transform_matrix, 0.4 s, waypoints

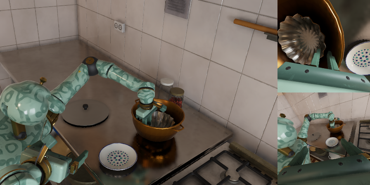R 395 -95 372, 14 94 -30, 98 -17 -9, 110. L 609 424 106, 9 13 -99, -52 -84 -16, 23. Camera 625 -634 881, -6 87 -49, 99 10 7
right matrix: 0.135 0.981 0.140 0.395 0.283 -0.173 0.943 -0.095 0.949 -0.088 -0.301 0.372; gripper: 0.110
left matrix: 0.849 -0.522 0.088 0.609 -0.529 -0.838 0.132 0.424 0.005 -0.159 -0.987 0.106; gripper: 0.023

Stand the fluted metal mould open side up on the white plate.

right matrix: 0.134 0.981 0.140 0.395 0.283 -0.173 0.943 -0.095 0.950 -0.087 -0.301 0.372
left matrix: 0.848 -0.521 0.092 0.611 -0.529 -0.838 0.131 0.428 0.009 -0.160 -0.987 0.075
